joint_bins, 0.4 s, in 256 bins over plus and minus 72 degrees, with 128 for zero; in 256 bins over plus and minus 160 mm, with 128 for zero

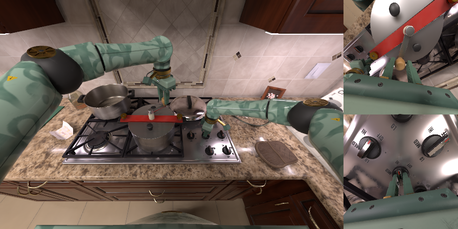R joints 83 28 -113 73 110 -72 7, 513 -201 35, 0 0 -100, -86 51 0, 13. L joints 103 6 -104 59 138 -103 35, 545 38 263, 0 0 -100, 75 66 0, 31. Torso joints 466. Base. Head 0 45. Camera 111 1 596, 71 0 -71, 0 -100 0

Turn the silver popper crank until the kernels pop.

128 128 128 128 128 128 128 0 133 133 114 122 137 135 184 72 129 128 128 128 128 128
